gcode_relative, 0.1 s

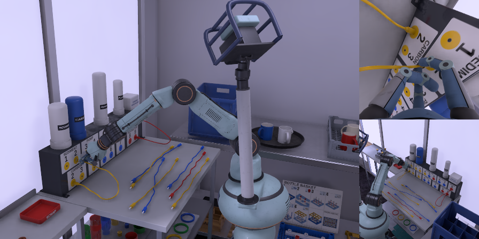R 675 268 134, 71 0 -71, 71 0 71, 16, tips 0 28 100, 9 2 141, -9 3 142. Base. Camera -283 1545 889, 33 -88 -33, -93 -36 2

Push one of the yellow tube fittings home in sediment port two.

G91 G1 X4.3 Y0.4 Z2.0 A0.0 B0.0 C0.0 S0.3
